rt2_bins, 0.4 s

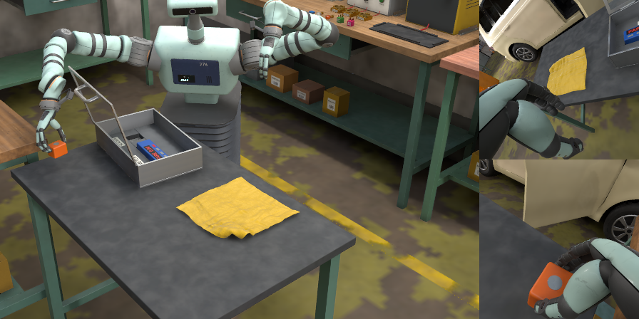R 710 -376 900, 18 44 -88, 82 -56 -11, 46, tips 13 10 105, 18 68 105, 3 69 105. L 490 285 1093, -1 0 -100, -99 13 1, 44, tips 13 -13 105, 18 -68 106, 4 -71 105. Base. Camera 2411 354 1865, -86 -7 -50, -8 100 1

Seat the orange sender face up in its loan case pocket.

0 76 84 155 137 121 126 157 128 128 128 128 128 128 128 128 128 186 124 79 127 126 106 103 128 128 128 128 128 128 128 128 128 128 128 128
